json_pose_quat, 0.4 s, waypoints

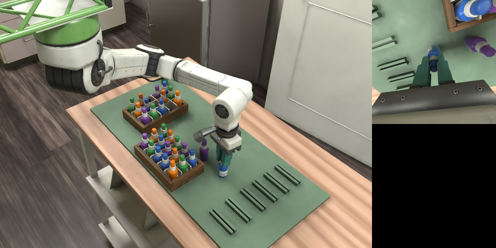R 670 -176 89, 0 0 -100, 13 99 0, 18. Base. Camera 63 -747 992, 46 58 -67, 78 -62 0
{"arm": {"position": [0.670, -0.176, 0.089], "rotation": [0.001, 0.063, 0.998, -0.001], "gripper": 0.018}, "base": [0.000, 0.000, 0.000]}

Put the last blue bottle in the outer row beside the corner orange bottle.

{"arm": {"position": [0.674, -0.145, 0.160], "rotation": [-0.002, 0.206, 0.979, 0.001], "gripper": 0.000}}
